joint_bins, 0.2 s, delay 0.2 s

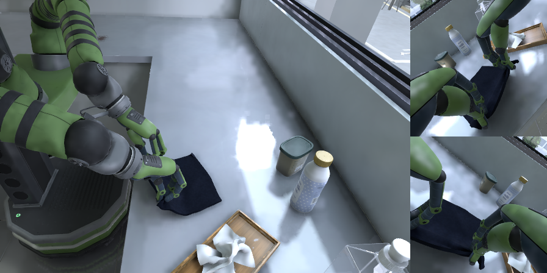R joints 88 38 64 100 -33 27 -39, 558 -591 68, 7 2 -100, 96 26 7, 3, tips 15 33 146, 23 51 144, 7 51 143. L joints -58 81 8 49 -60 52 75, 509 -464 68, 4 -1 -100, -96 29 -5, 4, tips 15 -32 146, 23 -51 144, 6 -52 144. Torso joints 460. Camera 596 -985 587, 11 76 -64, 99 -9 6

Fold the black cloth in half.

109 126 118 117 126 134 138 2 128 128 128 128 128 128 128 128 128 135 129 130 119 131 127 116 4 128 128 128 128 128 128 128 128 128 128
